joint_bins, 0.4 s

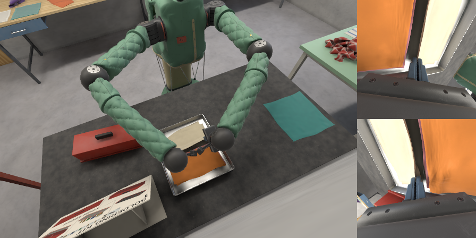R joints 108 43 -117 75 119 -106 -63, 839 -397 37, -49 -1 -87, 87 1 -49, 2. L joints 97 -2 -100 53 126 -101 -33, 837 -204 34, -49 -1 -87, -87 -1 49, 2. Torso joints 451. Base. Camera 1146 -420 805, -52 14 -84, 38 92 -8

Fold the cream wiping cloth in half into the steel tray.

126 125 128 124 127 127 127 3 126 125 128 121 127 125 125 3 128 128 128 128
